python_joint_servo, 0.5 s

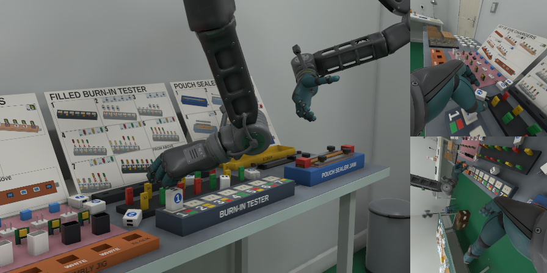R joints -53 16 -16 126 63 -88 18, -13 -21 257, -84 54 2, 38 62 -68, 96, tips 15 -12 123, 21 106 124, 4 106 125, -13 107 122. L joints -23 71 -73 102 114 76 33, 166 425 110, 69 -30 -65, -43 -90 -3, 26, tips 15 -18 124, 15 -75 125, 6 -44 70, -10 -42 61. Torso joints 594. Base. Camera -470 1259 391, 53 -83 -18, -84 -54 0
right.servo_j([-0.919, 0.275, -0.278, 2.196, 1.092, -1.532, 0.318])
right.gripper.move(0.096)
right.move_thumb(0.015, -0.012, 0.123)
right.move_index(0.021, 0.106, 0.124)
right.move_middle(0.004, 0.106, 0.125)
right.move_ring(-0.013, 0.107, 0.122)
left.servo_j([-0.393, 1.239, -1.270, 1.786, 1.992, 1.325, 0.572])
left.gripper.move(0.026)
left.move_thumb(0.015, -0.018, 0.124)
left.move_index(0.015, -0.075, 0.125)
left.move_middle(0.006, -0.044, 0.070)
left.move_ring(-0.010, -0.042, 0.061)
torso.move(0.594)
base.move(0.000, 0.000, 0.000)

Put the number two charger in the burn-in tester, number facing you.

left.servo_j([-0.299, 1.361, -1.268, 1.757, 1.853, 1.009, 0.474])
left.gripper.move(0.027)
left.move_thumb(0.015, -0.017, 0.125)
left.move_index(0.016, -0.076, 0.126)
left.move_middle(0.006, -0.044, 0.074)
left.move_ring(-0.010, -0.040, 0.066)
